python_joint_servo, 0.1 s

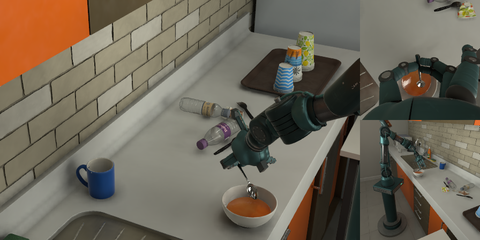R joints -41 1 129 23 17 105, 451 202 149, 61 2 -79, 18 -98 11, 1, tips 0 -13 129, 35 90 138, 12 6 131, -12 6 131, -35 96 135. Camera -797 786 1042, 83 -28 -49, -31 -95 1
arm.servo_j([-0.707, 0.013, 2.257, 0.408, 0.304, 1.825])
arm.gripper.move(0.001)
arm.move_thumb(0.000, -0.013, 0.129)
arm.move_index(0.035, 0.090, 0.138)
arm.move_middle(0.012, 0.006, 0.131)
arm.move_ring(-0.012, 0.006, 0.131)
arm.move_little(-0.035, 0.096, 0.135)

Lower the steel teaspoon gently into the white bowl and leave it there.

arm.servo_j([-0.704, 0.037, 2.299, 0.396, 0.235, 1.853])
arm.gripper.move(0.000)
arm.move_thumb(0.000, -0.010, 0.127)
arm.move_index(0.035, 0.091, 0.138)
arm.move_middle(0.012, 0.004, 0.130)
arm.move_ring(-0.012, 0.004, 0.130)
